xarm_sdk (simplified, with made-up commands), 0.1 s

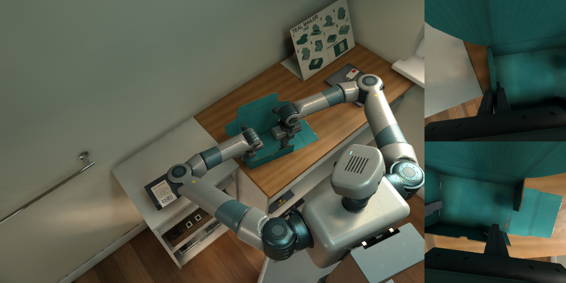R 528 -72 46, 0 0 -100, 1 -100 0, 0. L 566 117 17, 23 0 -97, 1 -100 0, 9. Base. Camera -187 477 1455, 53 -15 -84, -39 -92 -9
right.set_servo_cartesian([528.1, -71.5, 45.7, 179.9, -0.2, 0.5])
right.set_gripper_position(0)
left.set_servo_cartesian([566.3, 116.7, 17.0, -180.0, -13.2, 0.4])
left.set_gripper_position(61)
base.move(0.0, 0.0, 0.0)

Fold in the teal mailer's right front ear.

right.set_servo_cartesian([541.9, -84.5, 89.9, 180.1, 0.3, -4.5])
right.set_gripper_position(1)
left.set_servo_cartesian([567.1, 115.6, 1.4, -179.9, -12.8, 0.6])
left.set_gripper_position(45)
